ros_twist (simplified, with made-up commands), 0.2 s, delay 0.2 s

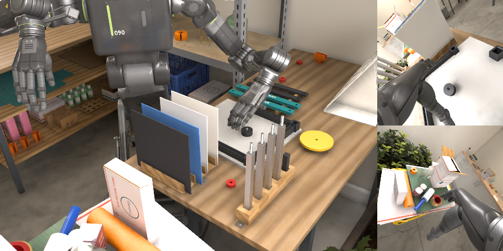R 539 -183 1161, 0 0 -100, 100 0 0, 96, tips 15 -12 123, 21 106 124, 4 106 125, -13 107 122, -28 104 102. L 295 381 878, -1 -2 -100, -60 80 -1, 96, tips 15 35 108, 21 -129 107, 4 -129 109, -13 -127 107, -29 -121 88. Base. Camera 1428 137 1629, -83 3 -56, 7 100 -5

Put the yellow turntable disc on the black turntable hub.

right_twist: {linear: {x: 0.000, y: 0.000, z: 0.000}, angular: {x: 0.00, y: 0.00, z: 0.00}}
right_gripper: {position: 0.096}
right_thumb: {thumb_x: 0.000, thumb_y: 0.000, thumb_z: 0.000}
right_index: {index_x: 0.000, index_y: 0.000, index_z: 0.000}
right_middle: {middle_x: 0.000, middle_y: 0.000, middle_z: 0.000}
right_ring: {ring_x: 0.000, ring_y: 0.000, ring_z: 0.000}
right_little: {little_x: 0.000, little_y: 0.000, little_z: 0.000}
left_twist: {linear: {x: 0.039, y: 0.111, z: 0.003}, angular: {x: 0.00, y: 0.00, z: 0.00}}
left_gripper: {position: 0.096}
left_thumb: {thumb_x: 0.000, thumb_y: -0.042, thumb_z: 0.034}
left_index: {index_x: 0.000, index_y: 0.048, index_z: 0.036}
left_middle: {middle_x: 0.000, middle_y: 0.045, middle_z: 0.038}
left_ring: {ring_x: 0.000, ring_y: 0.042, ring_z: 0.036}
left_little: {little_x: 0.005, little_y: 0.020, little_z: 0.023}
cmd_vel: {linear: {x: 0.000, y: 0.000}, angular: {z: 0.00}}
